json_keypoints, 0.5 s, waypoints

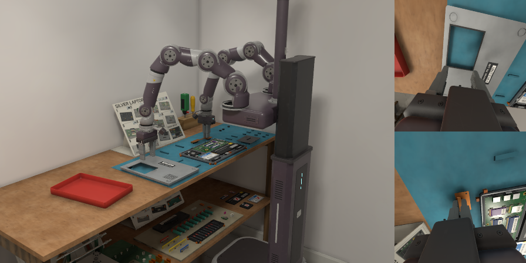R 464 -148 27, -1 0 -100, -100 2 1, 8. L 387 429 90, 1 1 -100, -1 -100 -1, 56. Base. Camera -928 1764 785, 58 -76 -30, -80 -61 0
{"right": {"points": [465.3, -148.1, 146.8, 477.8, -148.4, 26.7, 450.2, -147.9, 27.0]}, "left": {"points": [385.9, 428.3, 210.4, 386.0, 391.2, 90.1, 387.1, 467.4, 90.8]}, "base": [0.0, 0.0, 0.000]}

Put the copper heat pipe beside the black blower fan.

{"right": {"points": [443.7, -97.2, 186.3, 452.5, -97.5, 66.2, 432.3, -97.2, 66.4]}, "left": {"points": [385.9, 427.9, 210.6, 386.0, 390.8, 90.3, 387.1, 467.0, 91.0]}, "base": [0.0, -0.1, 0.000]}
